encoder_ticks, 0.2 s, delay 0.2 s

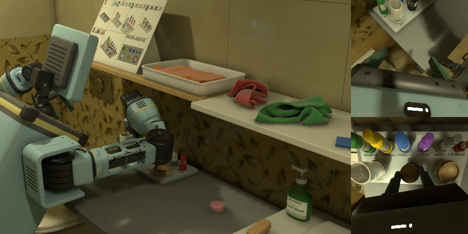R joints 127 15 -76 94 75 -97 62, 566 -8 96, 31 7 -95, 25 -97 1, 48. L joints 94 83 -14 140 119 -82 8, 354 256 206, 35 -51 -79, -82 -58 0, 110. Torso joints 265. Base. Camera -514 -1551 832, 60 74 -31, 78 -63 0
3491,2216,1187,3113,2901,949,2750,48,3120,2989,1885,3636,3402,1110,2139,110,265,0,0,2048

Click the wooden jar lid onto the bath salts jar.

3487,2219,1186,3117,2898,952,2751,38,3120,2989,1884,3636,3401,1110,2139,110,265,0,0,2048
